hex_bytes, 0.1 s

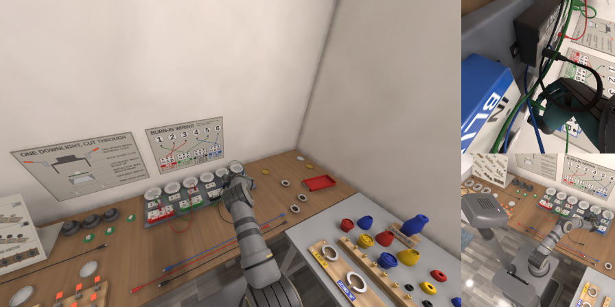R -15 696 745, 2 49 87, -100 -3 4, 1, tips 15 29 89, 16 47 91, 6 38 53. Base. Camera 756, 0 57 82, 100 0 0

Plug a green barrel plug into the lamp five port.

800800800800800800FFF800800800800800800800800800800800800
